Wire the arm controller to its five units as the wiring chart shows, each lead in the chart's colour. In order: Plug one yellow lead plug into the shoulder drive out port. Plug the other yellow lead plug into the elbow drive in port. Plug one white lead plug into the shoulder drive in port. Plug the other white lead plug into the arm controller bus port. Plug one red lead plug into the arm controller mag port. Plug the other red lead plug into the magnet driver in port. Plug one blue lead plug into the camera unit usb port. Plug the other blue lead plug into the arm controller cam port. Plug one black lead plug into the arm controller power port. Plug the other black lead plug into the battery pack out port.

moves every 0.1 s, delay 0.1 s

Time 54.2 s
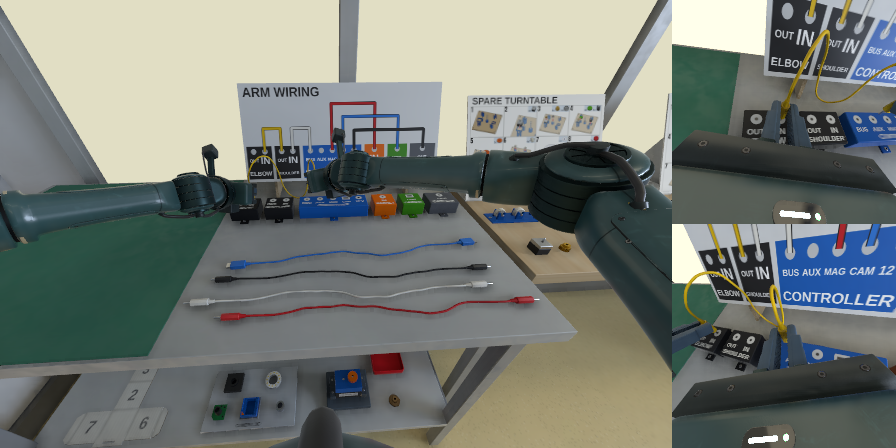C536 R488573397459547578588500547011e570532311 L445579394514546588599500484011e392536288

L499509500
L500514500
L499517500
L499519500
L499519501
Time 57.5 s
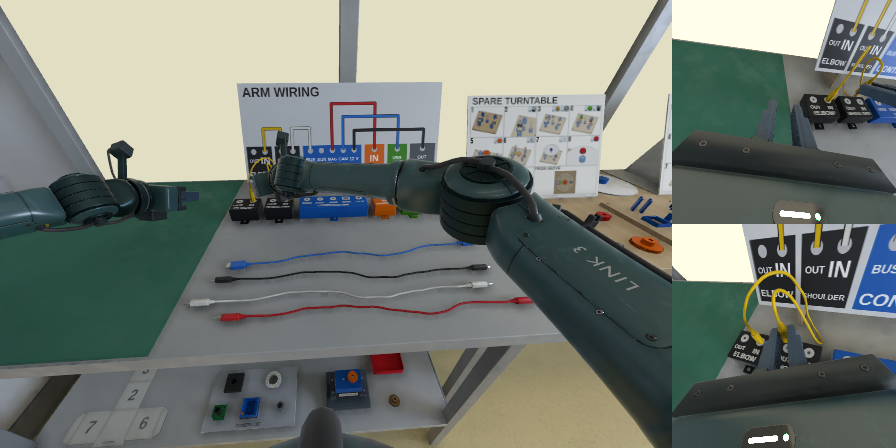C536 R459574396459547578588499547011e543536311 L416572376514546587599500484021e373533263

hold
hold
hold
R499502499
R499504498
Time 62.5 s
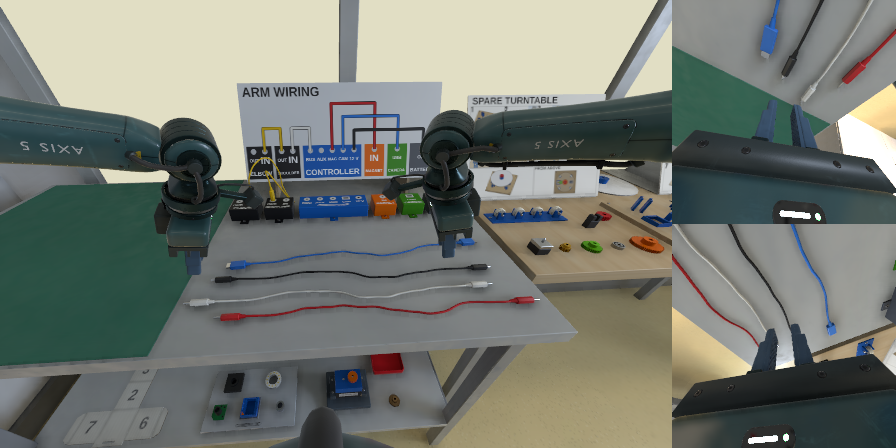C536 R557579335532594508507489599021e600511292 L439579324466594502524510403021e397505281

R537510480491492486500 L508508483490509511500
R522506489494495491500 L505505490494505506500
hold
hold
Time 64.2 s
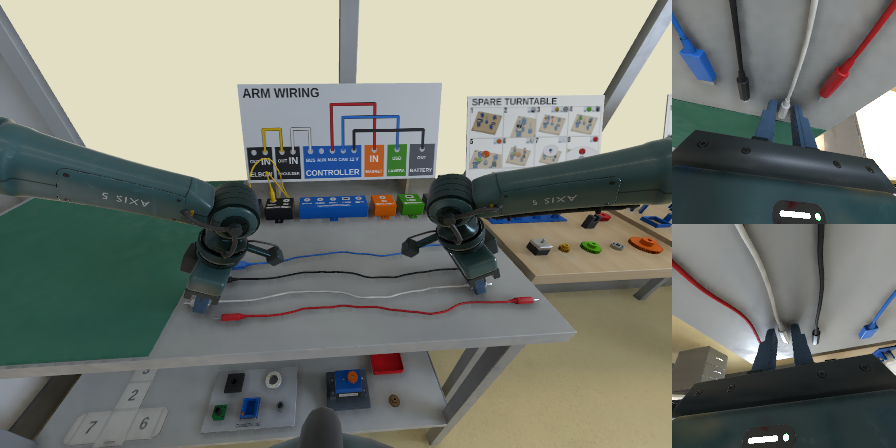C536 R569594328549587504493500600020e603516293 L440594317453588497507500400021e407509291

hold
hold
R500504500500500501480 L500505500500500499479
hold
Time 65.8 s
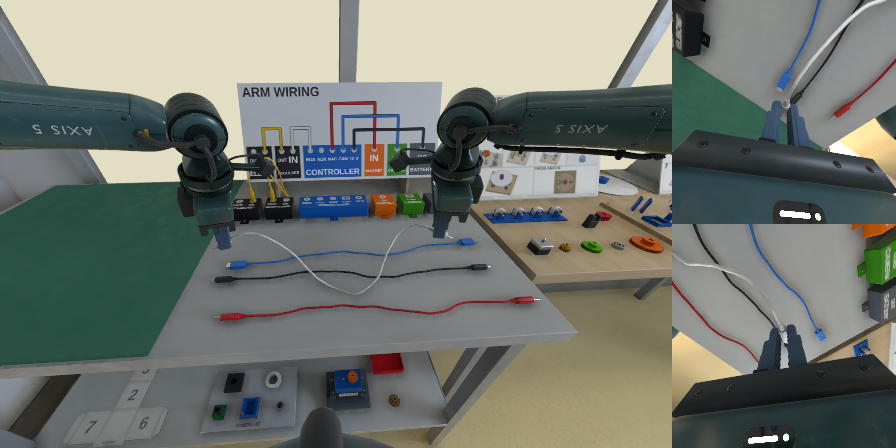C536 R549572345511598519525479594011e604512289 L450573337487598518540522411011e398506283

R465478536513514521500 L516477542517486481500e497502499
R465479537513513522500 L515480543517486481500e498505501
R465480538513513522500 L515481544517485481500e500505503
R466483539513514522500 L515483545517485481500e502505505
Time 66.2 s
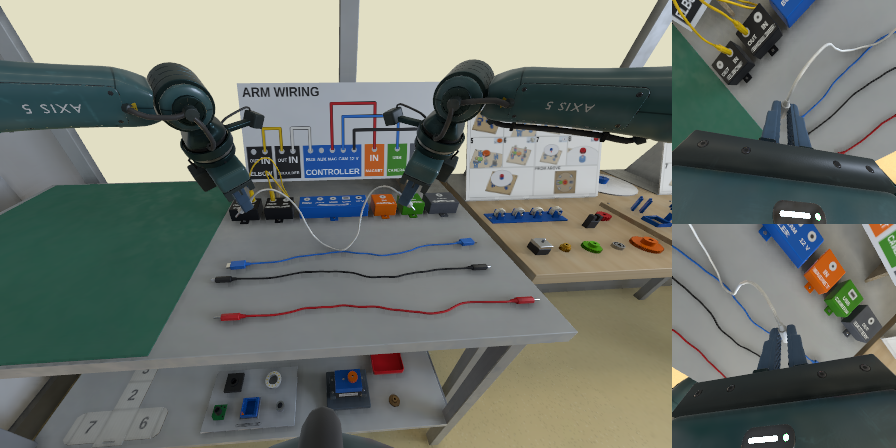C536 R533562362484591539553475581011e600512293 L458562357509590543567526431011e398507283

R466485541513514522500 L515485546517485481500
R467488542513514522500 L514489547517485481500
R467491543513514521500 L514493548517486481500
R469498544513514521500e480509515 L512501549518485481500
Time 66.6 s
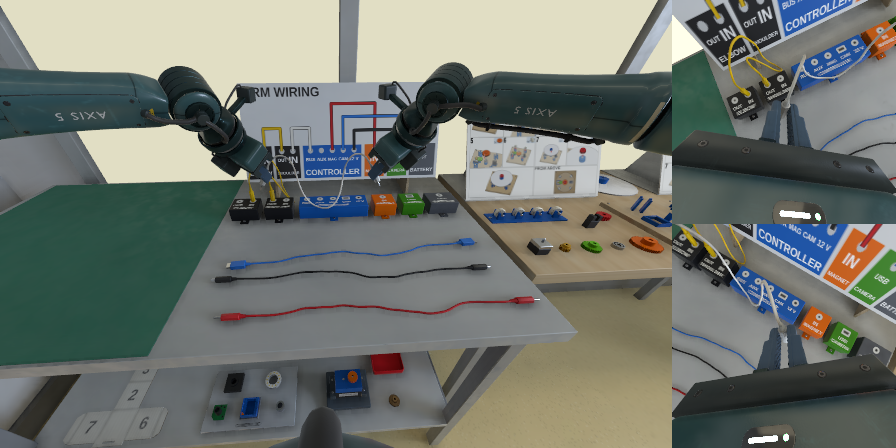C536 R521557377470577556573480566011e596514296 L463557374519576563584520450011e399509286

R472506545513514521500 L510510547518485481500
R480521540513514521500 L507523538517486482500
R486533531512513519500 L505533528515488483500
R492538518509508513500 L503536517510492489500
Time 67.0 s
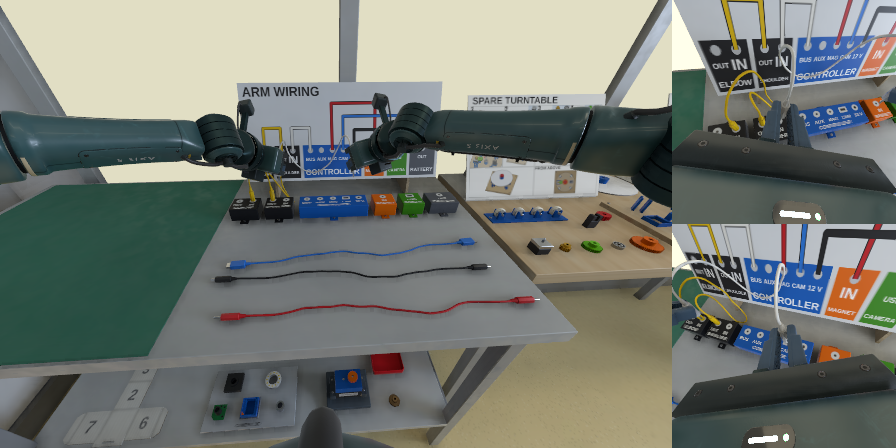C536 R511561394463555575588494547011e588520303 L467563391521553582596506472011e404517292

R495535509 L501533508505496495500
R499525503 L501523502e501515504
R500515501500500500500 L500514500
L500506500
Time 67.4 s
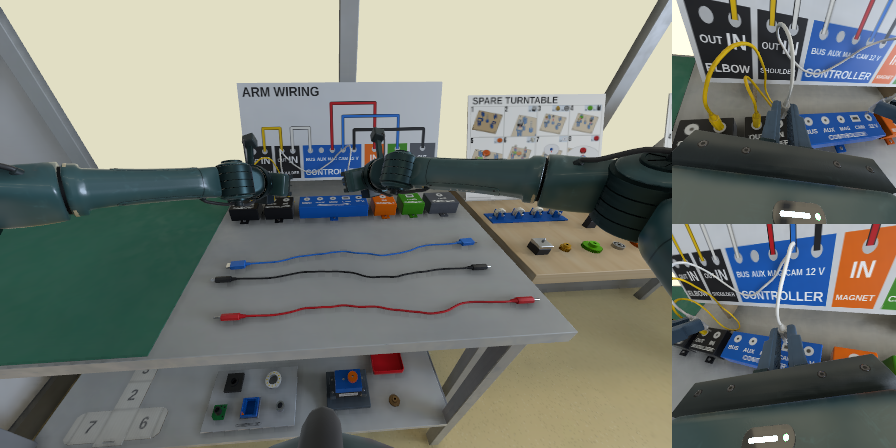C536 R510573398463547580590499543011e587532306 L468575395520546586597500477011e404530296

R500503500
hold
hold
L500503501
L500506501499500500500
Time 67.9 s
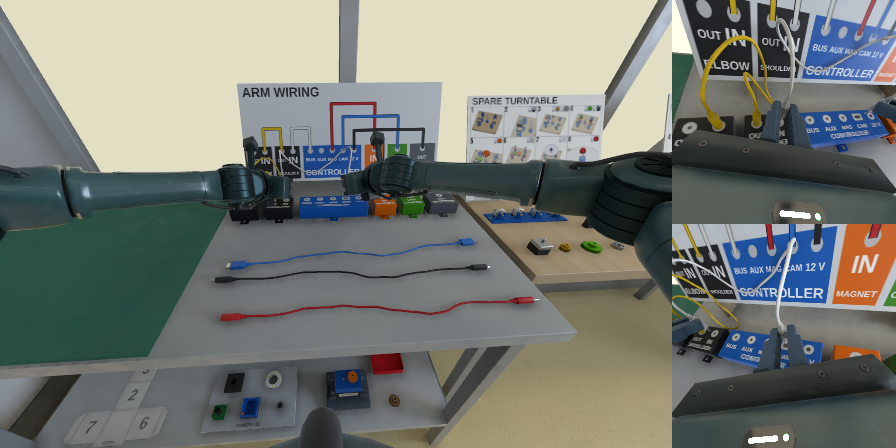C536 R510575398463547580590499543011e586534307 L467576395520546586597500477011e404531296

L500508501
L500507500
L500507500
L500507500
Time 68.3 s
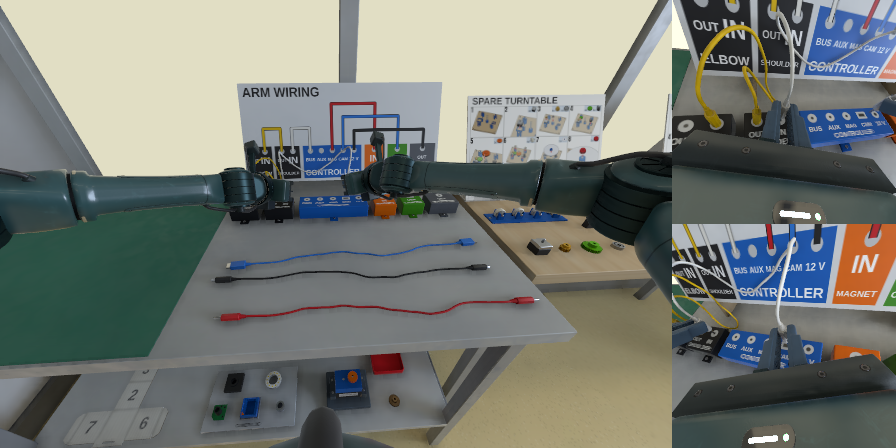C536 R510575398463547580590499543011e586534307 L467578395520547586597500477011e405532297

L500506500
hold
R500501500
hold
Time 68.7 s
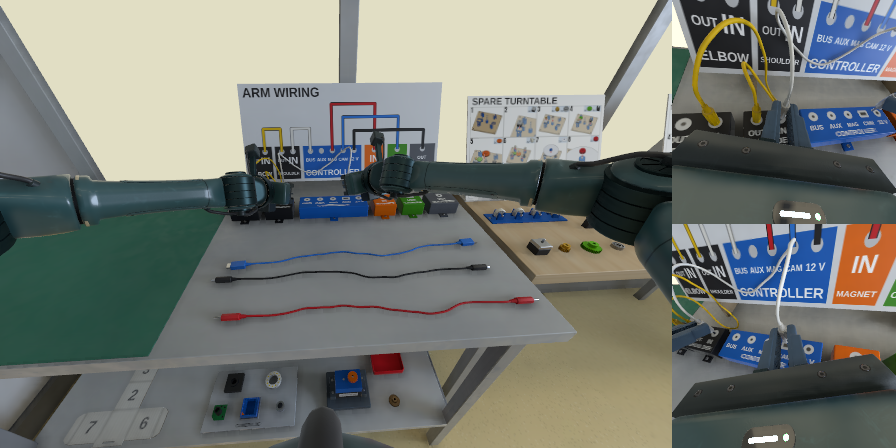C536 R510575398463547580590499543011e586534307 L467579395520547586597500477011e404533297

L500505500
L500508500
L500513500
L500516500
L500519500
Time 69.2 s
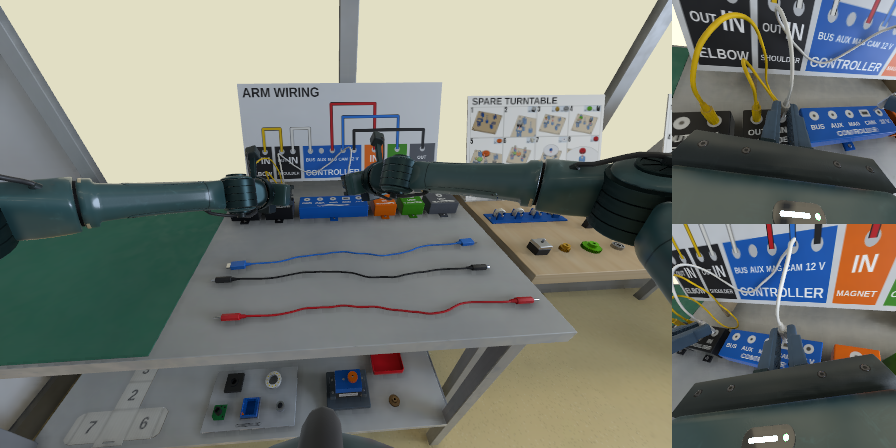C536 R510575398463547580590499543011e586534307 L467580395520546586597500477011e404535297

L500519500
L500513500
L500507500
L500500500e503491501
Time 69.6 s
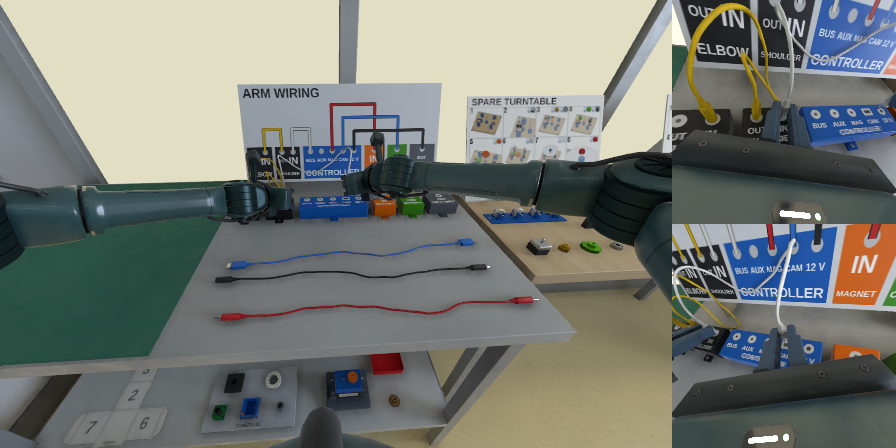C536 R510574398463547580590499543011e586534307 L467582395520545587597500477011e404537298

L500498500e503491501
Le501495500
hold
hold
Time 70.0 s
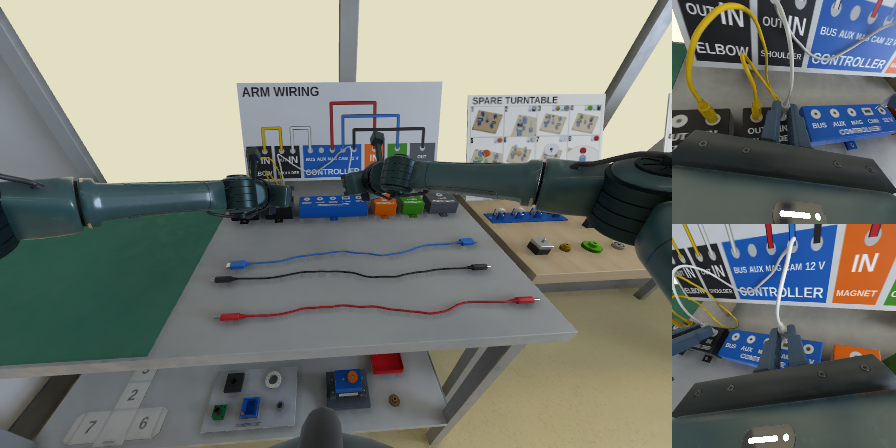C536 R510575398463547580590499543011e587533307 L467582395520547586597500477011e405534297

L500498500501500500510
hold
hold
hold
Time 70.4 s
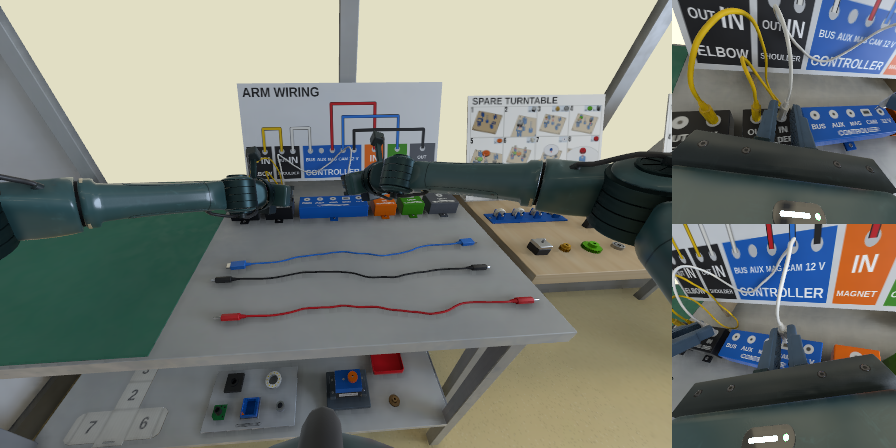C536 R510575398463547580590499543011e586534307 L468581395520547586597500477021e405534297

L500500498
L498496491
L495490483
L487485475
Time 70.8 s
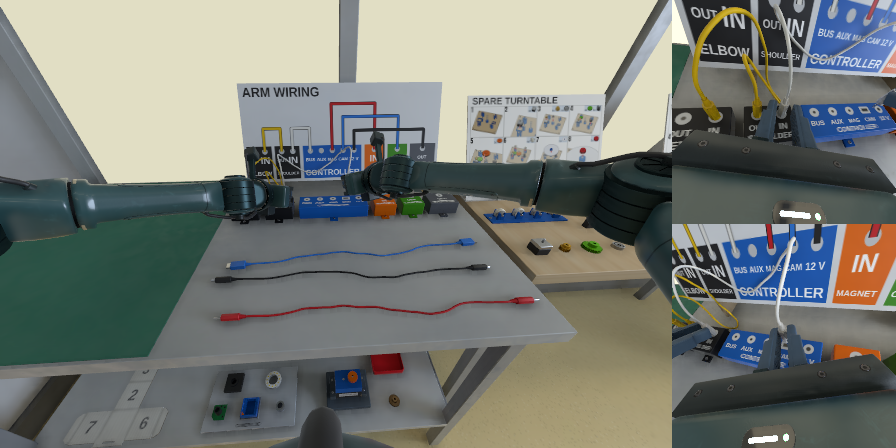C536 R510575398463547580590499543011e586534307 L467580392520547586597500477021e403534296

R499500500 L478484472e472485477
R490499500 L467488476e469489473
R479497499 L460492483e470494472
R466496499 L455495488e472496471
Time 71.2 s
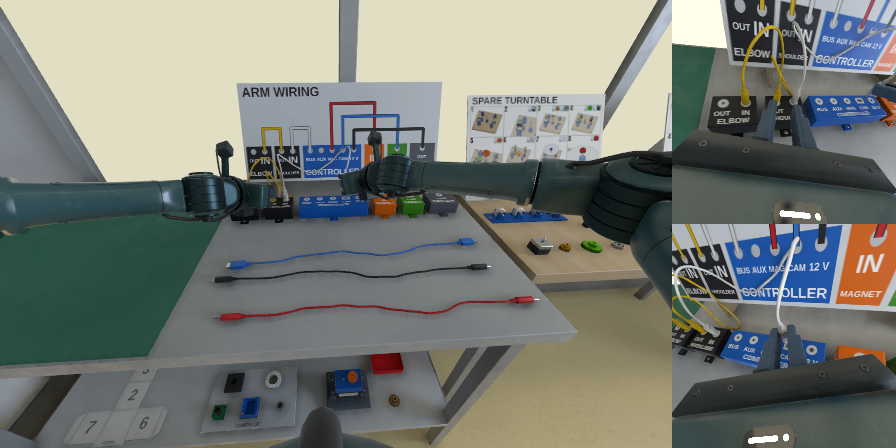C536 R507574398463547580590499543011e585534307 L456574382520547586597500477021e392530288

R459496498 L457495489
R455496498e463498509 L464496491
R456497498 L474497493
R465501499500500500500 L486498497
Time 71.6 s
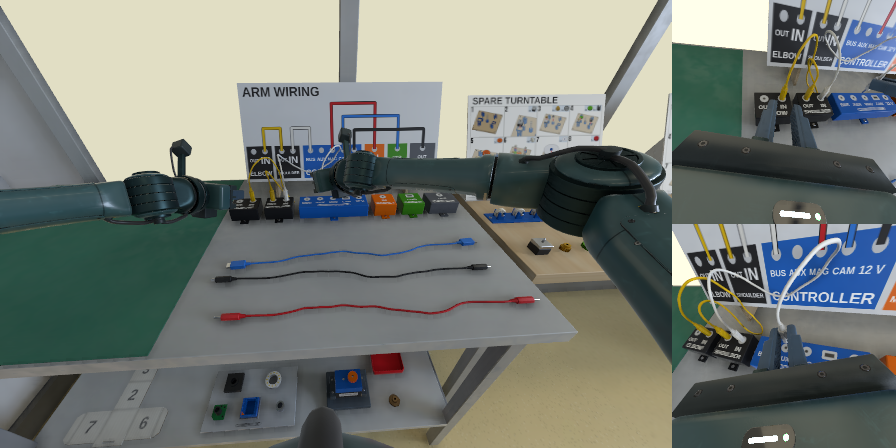C536 R490572397463547580590499543011e573533311 L440572378520547586597500477021e382529276

R477506499
R489508500
R496506500
R499503499
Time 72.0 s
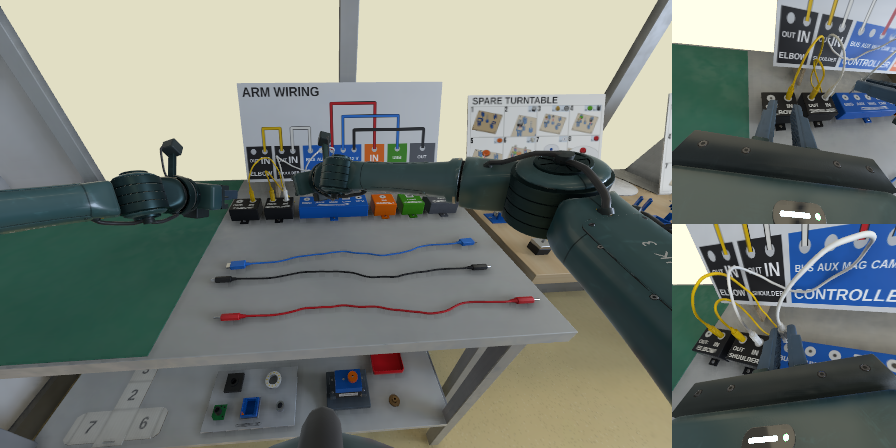C536 R482575397463547580590499543011e564535312 L438572378520547586597500477021e380529274

hold
hold
hold
R501503501
R501505501499500500500
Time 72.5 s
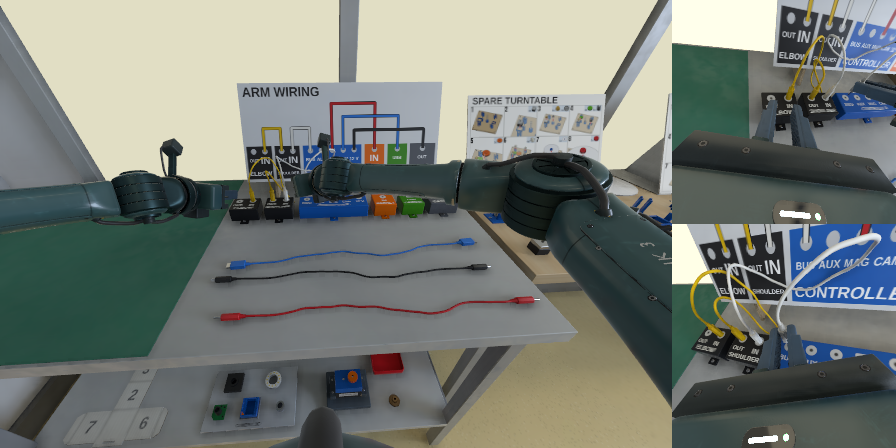C536 R481575397463547580590499543011e564536312 L438572378520547586597500477021e380529274

R501507500
R500507499
R500507500
R500507500
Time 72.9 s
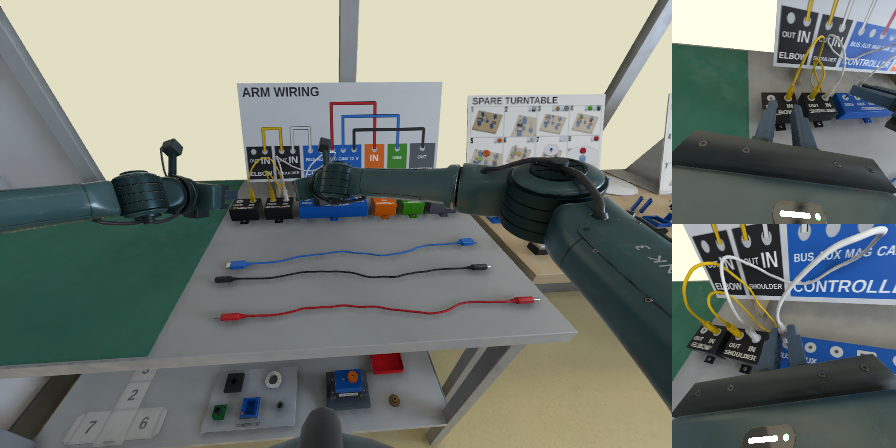C536 R482578397462548579590499543011e564537312 L438572378520547586597500477021e380529274

hold
hold
R500504501
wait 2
R501508501
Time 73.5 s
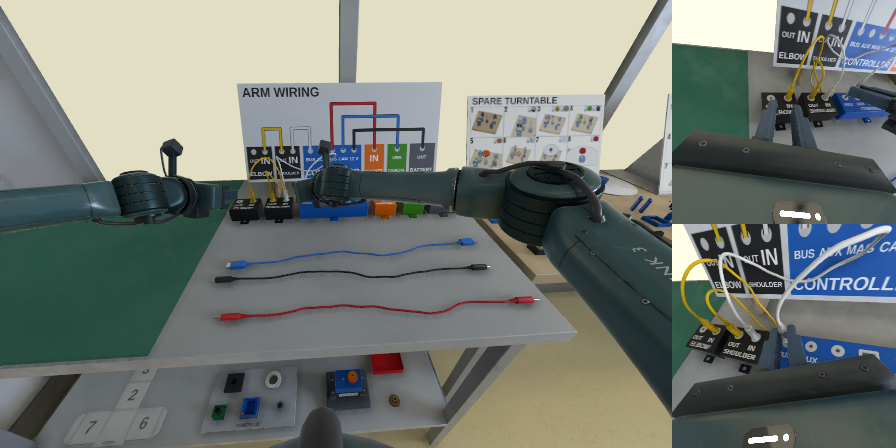C536 R481579397462547580590499543011e564538313 L438572378520547586597500477021e380529274

R501513501
R501517501
R501519501499500499500
R501519501
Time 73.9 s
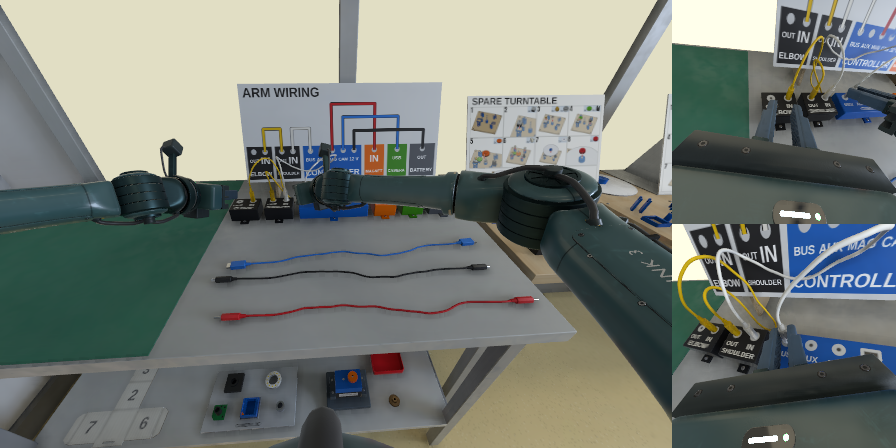C536 R481580397462546580590499543011e564540313 L438572378520547586597500477021e380529274

R501513501
R501507501e497495500
R501500501e497490500
R501499500
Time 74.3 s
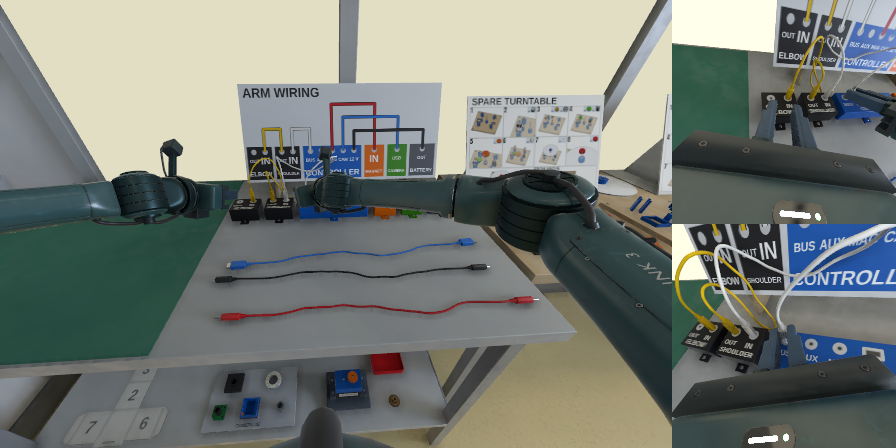C536 R481581397462546580590499544010e564540313 L438572378520547586597500477021e380529274

R501498500 L500500500
hold
hold
R501498500500500500511
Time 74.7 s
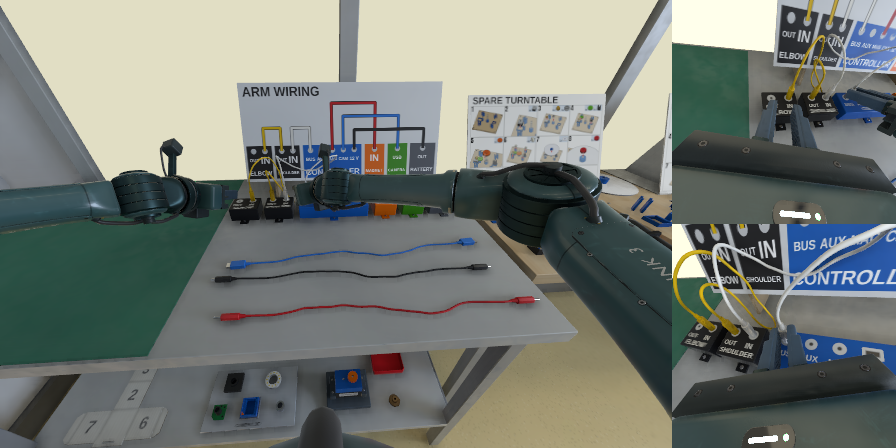C536 R481581397462548579590499543010e563538312 L438572378520547586597500477021e380529274

hold
hold
hold
R503497494 L501500496498502502500
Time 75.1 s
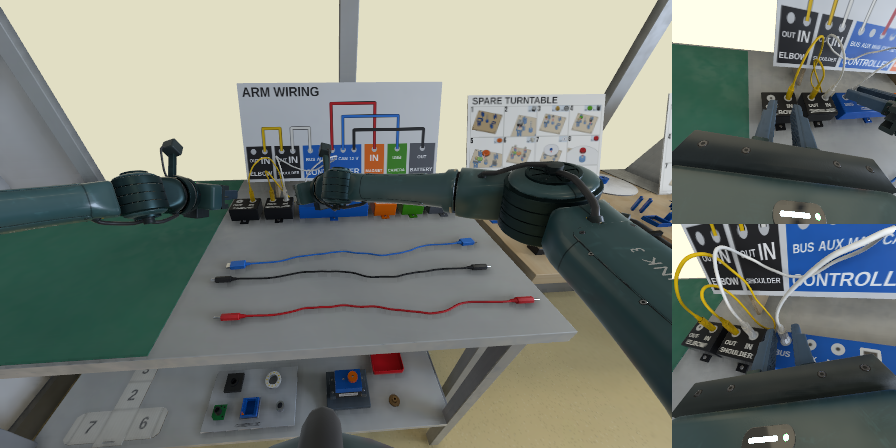C536 R482580397462548579590499543021e563538312 L438572378520547586597500477021e380529274

R508491484 L503499489495504506500
R518485473498498496500 L505497481491508510500
R531483464493493488500 L508497474488511514500e501479493
R541485460489489483500 L510497469486513516500
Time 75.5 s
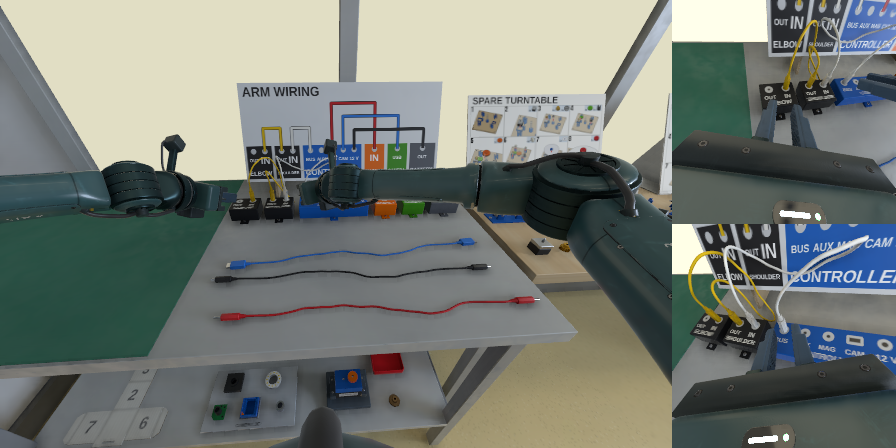C536 R489576387463553576588495547021e574531310 L440571371521558578594509467021e380522272

R546489460487488481500 L510498467485514517500
R550493461486488480500e535467478 L510498467485514518500
R552494462486487479500e533473477 L510499466484514518500
R553494463486487479500e531481477 L509500466484514518500
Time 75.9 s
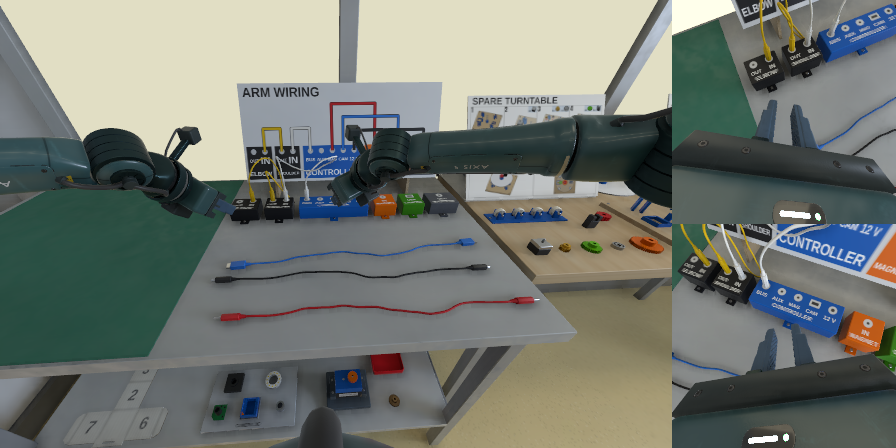C536 R506572373468573561578483561021e586520304 L443570359519576563583521449021e382516270

R553496463486487479500e528487479 L510501467484514518500
R554497463486486479500e526490479 L510503467485514518500
R555499462486486479500e523492480 L510504466485514518500
R555503462485487479500e521494481 L509506466484514518500
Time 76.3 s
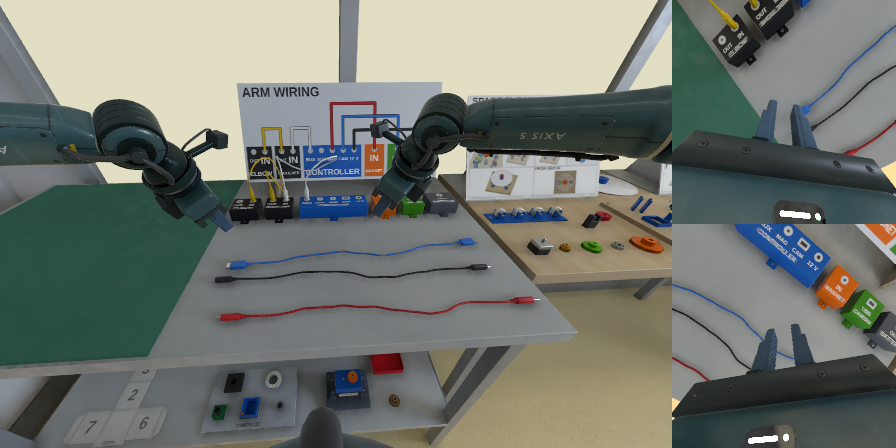C536 R528570357483590541558476578021e598513294 L447571345508591542564527429021e387509272

R555507463485487478500 L509507467484514518500
R555510463486487478500 L509509467484514518500
R556512463486487478500 L509511467484514518500
R555514463486487478500 L509512467485514519500e530488517
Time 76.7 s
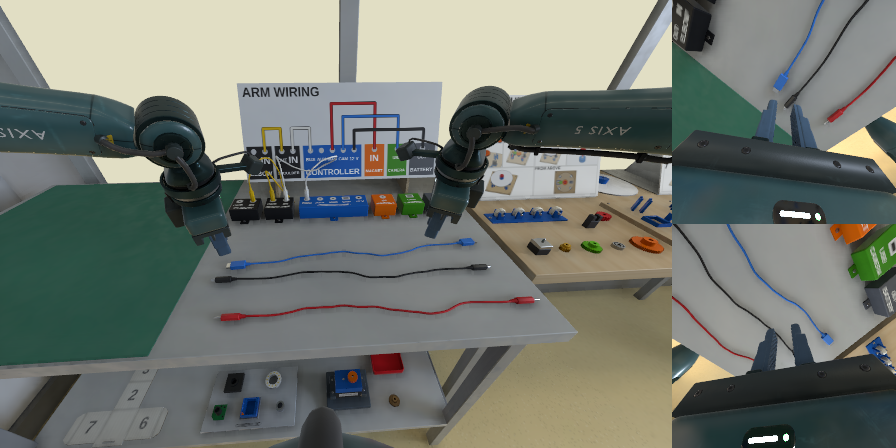C536 R551573342506598521536478591021e607512287 L451574331489597521541523412021e395503277

R555515464486487478500e514501485 L509513468485514518500e532489518
R555515464486487479500e514502485 L509513469485514518500
R555515464486487479500 L509513469484514518500
R547513469487489481500 L507512473486512516500
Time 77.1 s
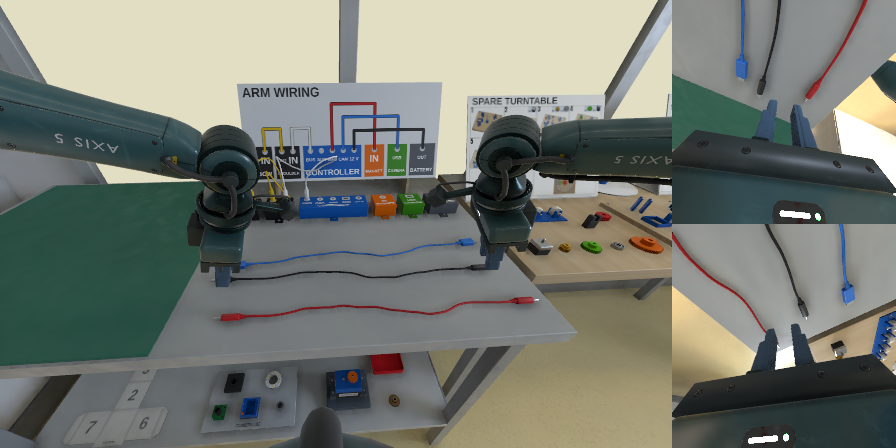C536 R573579327532595506513490599021e614513280 L454579317466594504517511402021e408499284

R534509477490492486500 L505508480490509511500
R520505486494496491500 L503505488495505506500
R509502494 L502502495498502503500
hold
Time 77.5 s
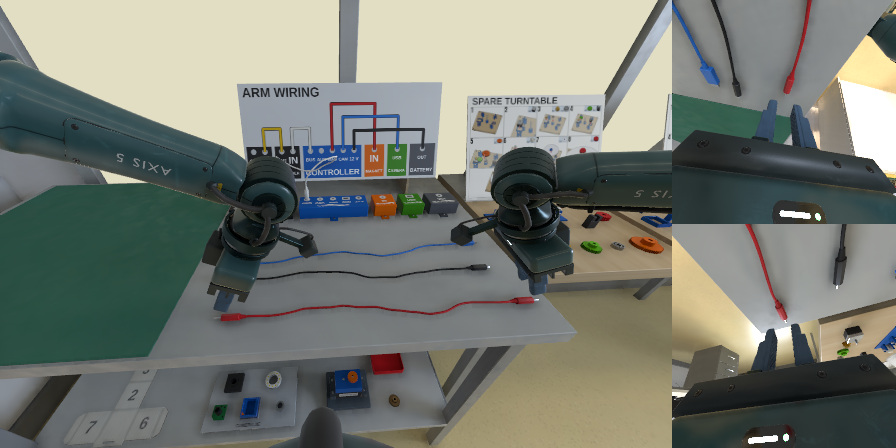C536 R585582318548588499503500600021e618516276 L456582310453588498505500400021e418499290

hold
hold
R500508500500498500500 L501508500
R501516500500496500500 L501516500
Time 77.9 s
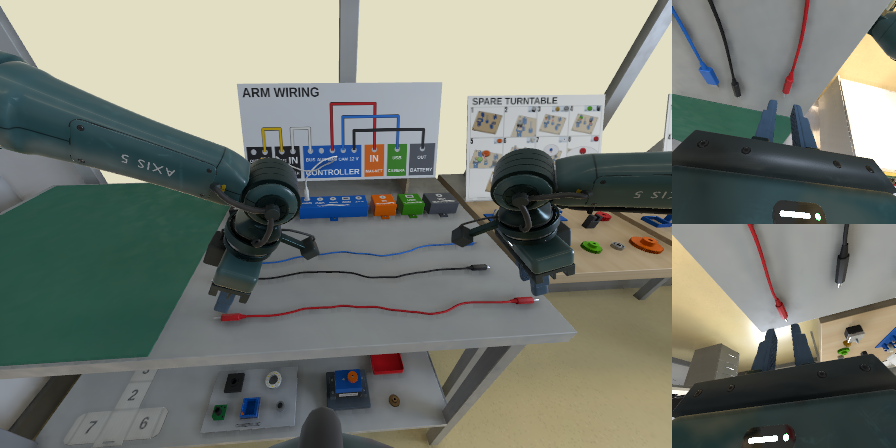C536 R586582318548588499503500600021e618516276 L456583310453588498505500400021e419499290

R501521500500495500500 L502521500
R500522501500495500500 L502522500
R500518501500496500500 L501519500
R500514500 L500514500
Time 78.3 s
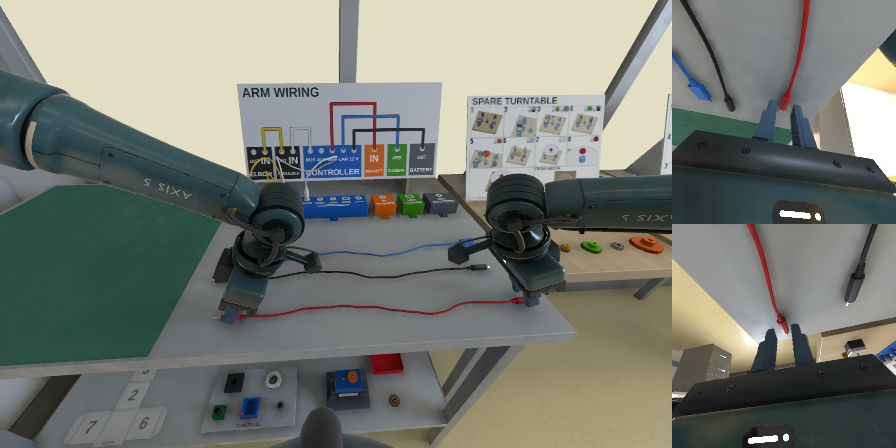C536 R586591318548587502496500600021e618519277 L457591310453588498505500400021e421503293

R500509500e502508501 L500509500
R500506500e502509501 L500505500
R500505500 L500504500
hold
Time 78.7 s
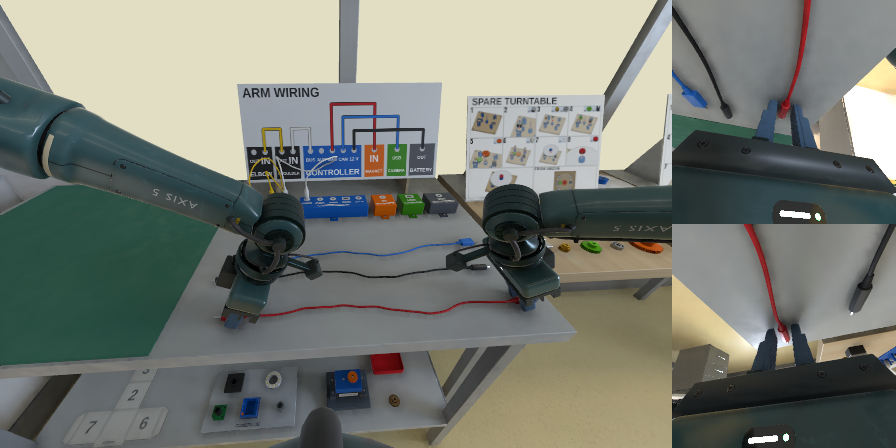C536 R586593318549587503495500600021e619522278 L457594310453588498505500400021e421505295

hold
R500505500500500501479 L500504500500500499480
hold
hold
hold
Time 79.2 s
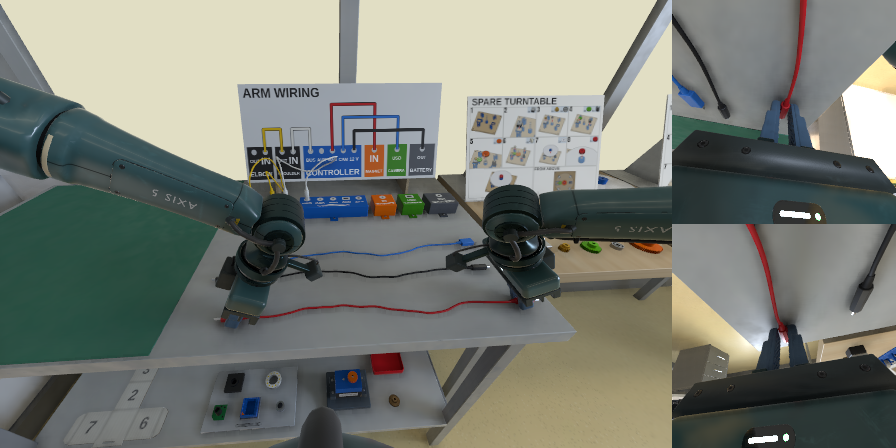C536 R586593318549587503495500600012e619522279 L457594309453588497505500400012e421505295

R499498503500501502500 L501497505501499499500e500495497
R496486505501502503500 L504485508503498497500
R490470511505505508500 L509469513506495493500
R481456518509509514500 L515457520510491487500
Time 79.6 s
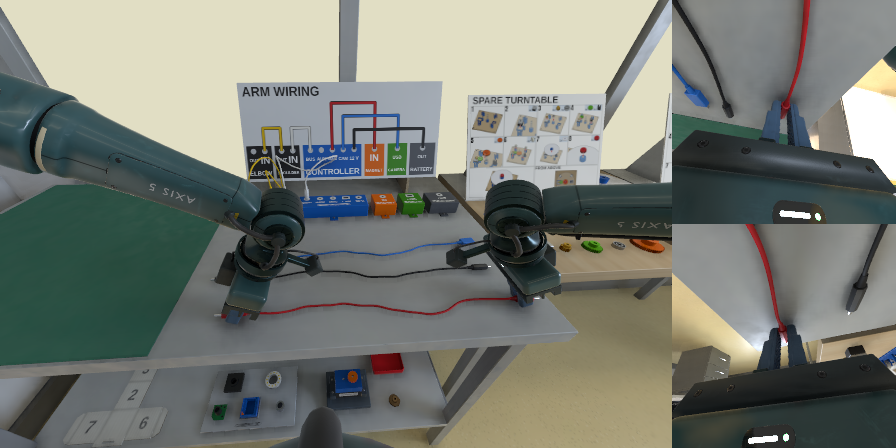C536 R585591319547588502496499600011e619521277 L458591310454589498506501400011e421503293

R476453527512513519500 L520454529513488482500
R472455533512514520500 L523456536514487481500
R471458537513513520500e493487503 L524459540514486481500e493491489
R470461539513513521500e491487505 L525461542515486481500
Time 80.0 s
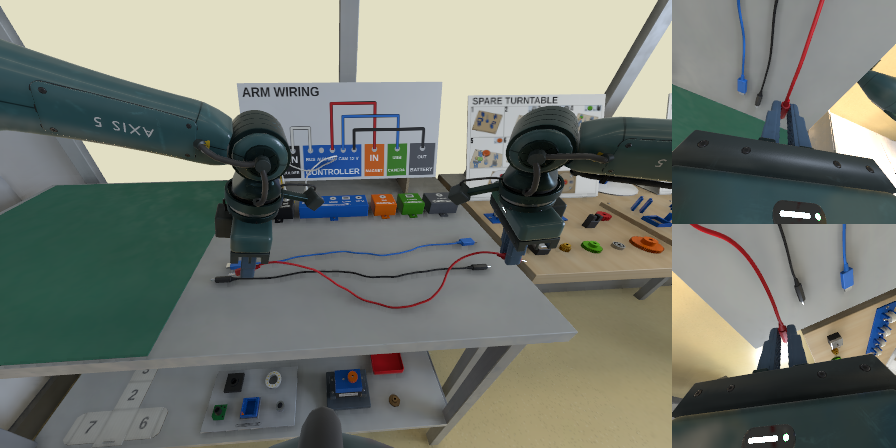C536 R576573329526596510514485598011e619518275 L465573322475597508523514404011e414498287

R469463540513513521500 L526463544515487481500
R469465542513514521500 L526465546515487481500
R469468544513514521500 L526469547515487481500
R469470545513513521500 L526470548516487480500
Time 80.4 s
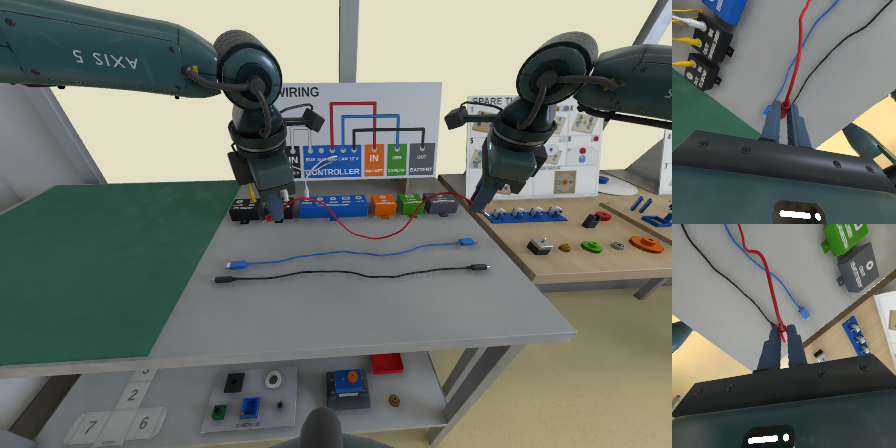C536 R564557346501597526539476589011e615513278 L476558340498597525547523415011e414496285

R469472547513513521500 L526472550516487480500
R469475549513514520500 L525475552515487481500
R469479550514514520500e484498516 L525480554515486481500e518504510
R470484552514514521500e483500517 L525485556515486481500e520506512
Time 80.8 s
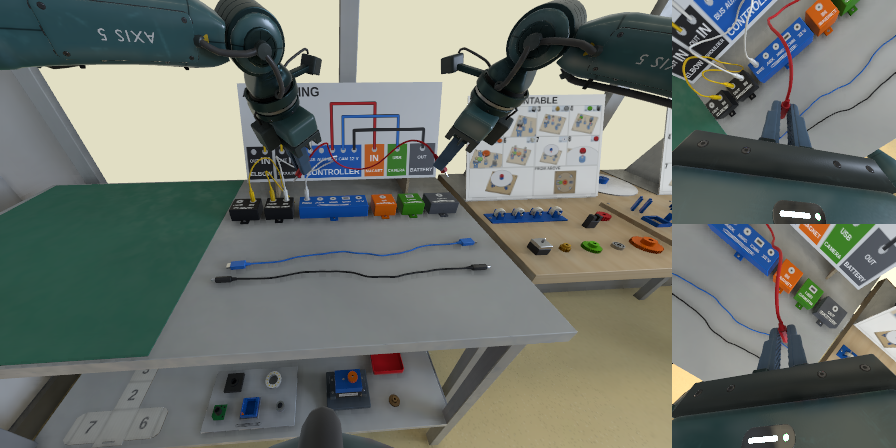C536 R551545365480587545562476575011e609512285 L487546361517587547568524431011e418497288

R472494553513514521500 L523495556515487481500e521511515
R474507554513514521500 L521508556516487481500
R479523547513513519500 L516522549515487482500
R487535534512512517500 L511534536514488483500
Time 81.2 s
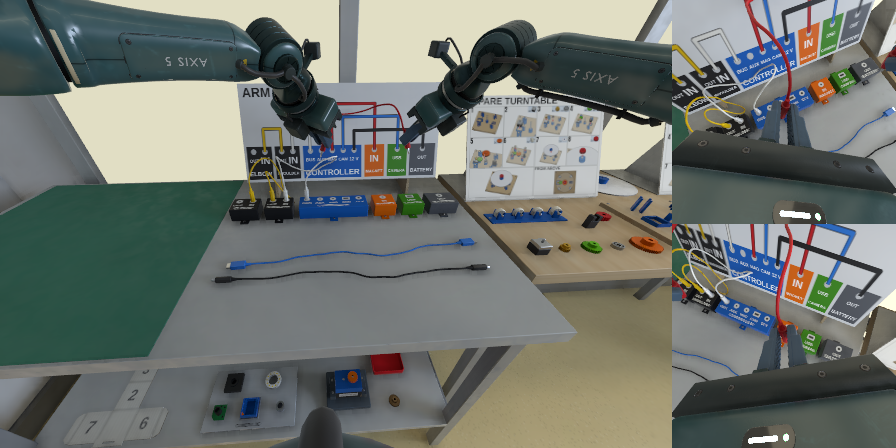C536 R539542387468569565581485556011e602514292 L496543384527569567586515451011e427501294

R493544523511511516500 L506543525512489485500
R496552515508508512500 L504552515510492488500
R497556509505505508500 L503556509507495492500
R499547505503503504500 L501548504
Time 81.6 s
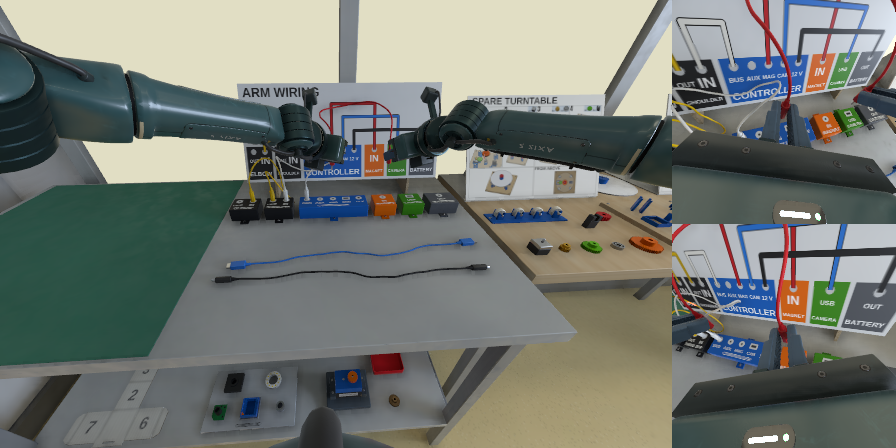C536 R535559398466551579591496542011e601524297 L499559395528550582594503466011e432509300

R500534501501501502500 L500534502
R500520500 L499520501
R501512500 L500511500
Re499501501 L500504500
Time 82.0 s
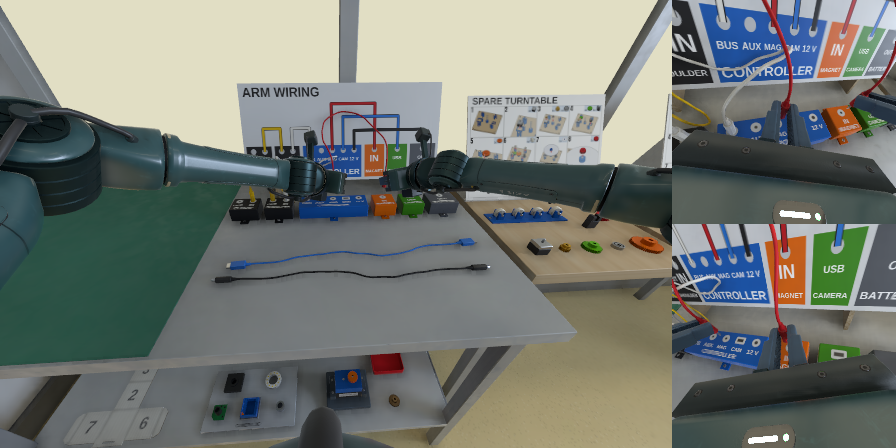C536 R534574399465548581592499540011e601534299 L500575396528547583595500468011e431522304

hold
hold
hold
R500504500 L499504500
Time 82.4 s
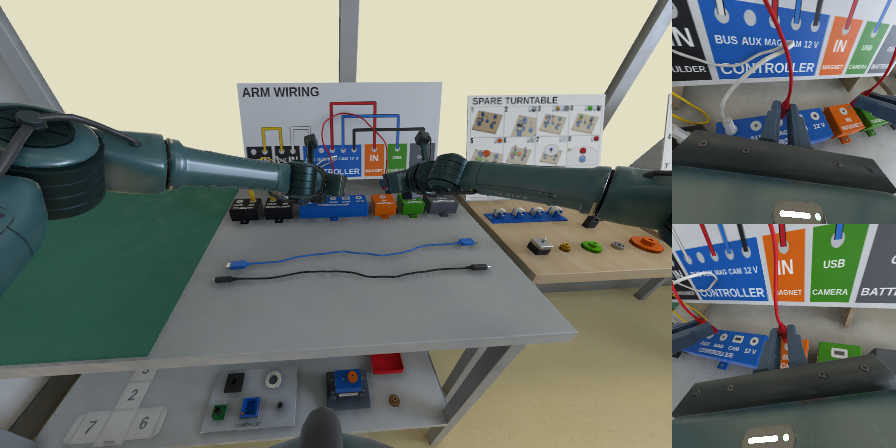C536 R535575399465548581592499540011e601534299 L500576396528547583595500468011e431522304

R499508501 L499507501
R499509501 L499509501e501504501
R500507501 L499508501e501503501
R501507500 L500507500
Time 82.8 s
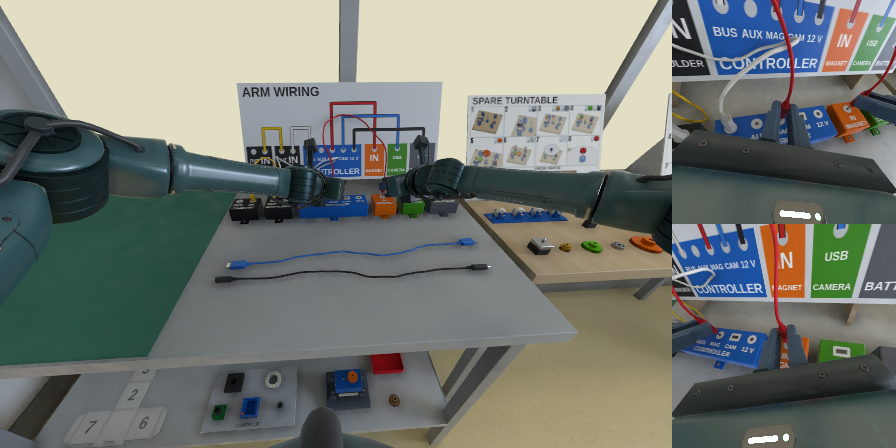C536 R534578400465548581592499540011e601536299 L499579397529547583595500467011e432524305

R500508500 L500507500
L500507500
hold
hold
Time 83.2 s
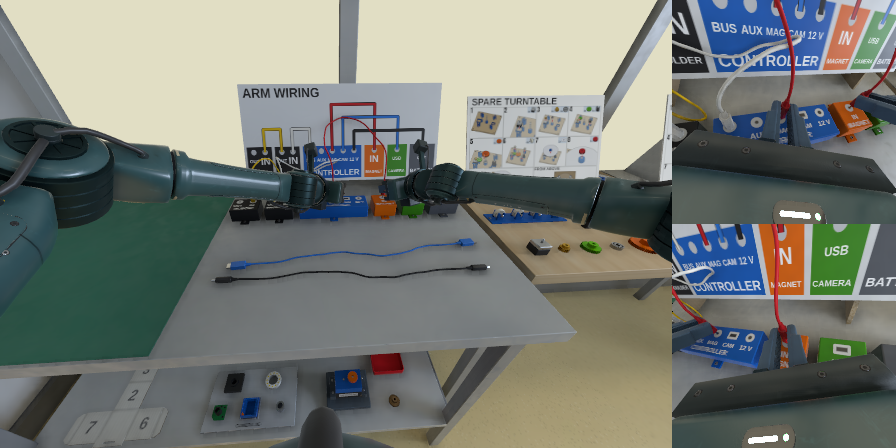C536 R534579400465547581592499540011e601537300 L500580397529546584595501468011e431525305

hold
R500509501 L500509500
R500514500 L500512500
R500518501 L500516500
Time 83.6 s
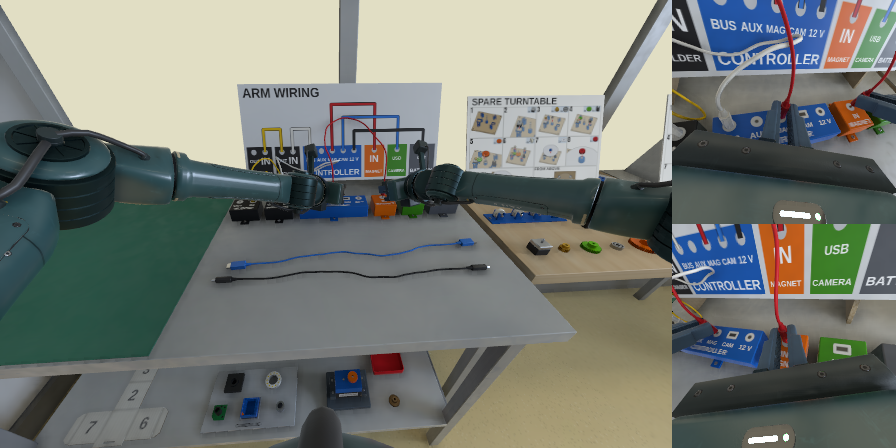C536 R535580400465547581592499540011e601538300 L500580397529546584595501468011e431526306

R500520501 L499520500
R500520501 L500520501
R500515501 L500515501
R500507501e497491501 L500508500
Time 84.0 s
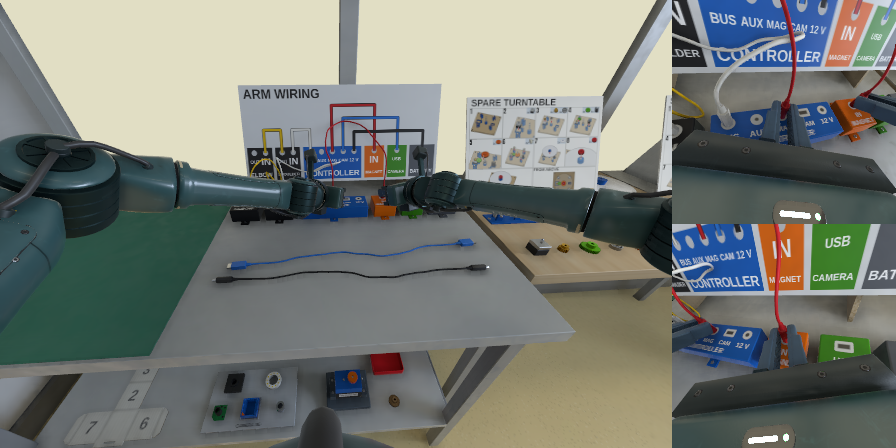C536 R535582400465545582592499540011e601541300 L500582398529545585595500467011e431529307

R500500501 L500501500e503490498
R500499500 L500500500
L500499500
R500499500
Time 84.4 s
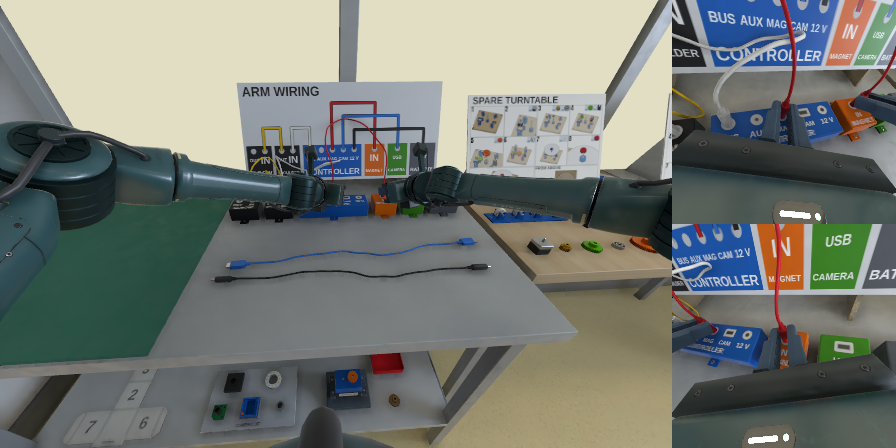C536 R534581400465548581592499540011e601537299 L500581397529547583595500467011e431526305

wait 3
R500498500
hold
R500498499
hold
hold
R500498499500500500510 L499499500500500500510
